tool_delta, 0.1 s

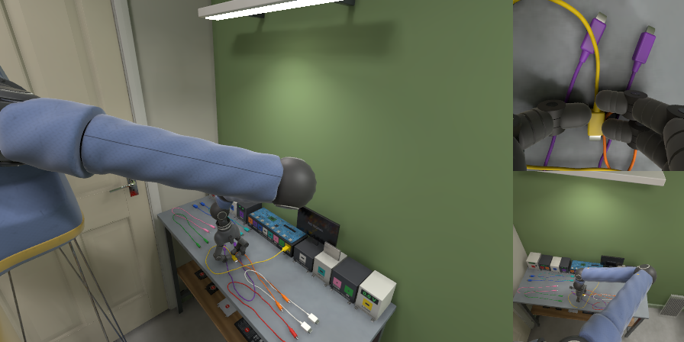R -91 809 870, 17 98 11, 84 -20 50, 7, tips 0 -19 158, 15 6 160, -15 14 160. Base. Camera 814, 1 41 91, 100 -1 0

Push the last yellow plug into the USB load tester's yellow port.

R503502499499500500493t500520488i500483489m500482490 B500500500
